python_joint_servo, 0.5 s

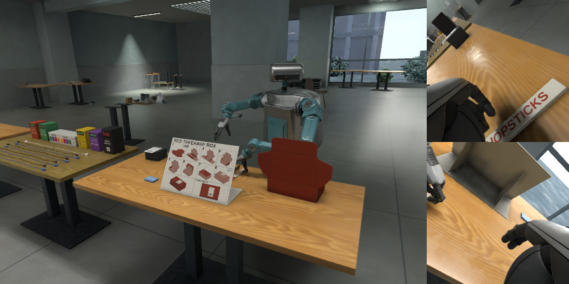R joints 68 58 -58 133 53 -79 49, 459 -192 918, -1 -1 -100, 94 34 -1, 96, tips 16 -22 118, 21 116 118, 4 116 120. L joints 51 31 -56 96 57 -61 -12, 508 77 763, -1 0 -100, -49 87 0, 29, tips 16 -16 107, 16 -77 108, 6 -44 75. Torso joints 241. Base. Camera 1400 1414 1451, -45 -84 -29, -88 48 -3
right.servo_j([1.187, 1.018, -1.019, 2.330, 0.916, -1.383, 0.850])
right.gripper.move(0.096)
right.move_thumb(0.016, -0.022, 0.118)
right.move_index(0.021, 0.116, 0.118)
right.move_middle(0.004, 0.116, 0.120)
left.servo_j([0.897, 0.539, -0.974, 1.683, 0.998, -1.058, -0.207])
left.gripper.move(0.029)
left.move_thumb(0.016, -0.016, 0.107)
left.move_index(0.016, -0.077, 0.108)
left.move_middle(0.006, -0.044, 0.075)
torso.move(0.241)
base.move(0.000, 0.000, 0.000)

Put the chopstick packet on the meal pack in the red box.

right.servo_j([1.187, 1.017, -1.019, 2.329, 0.916, -1.383, 0.850])
right.move_thumb(0.016, -0.022, 0.117)
right.move_index(0.021, 0.115, 0.119)
left.servo_j([0.871, 0.527, -0.986, 1.643, 0.985, -1.016, -0.237])
left.gripper.move(0.018)
left.move_thumb(0.017, -0.023, 0.107)
left.move_index(0.017, -0.068, 0.107)
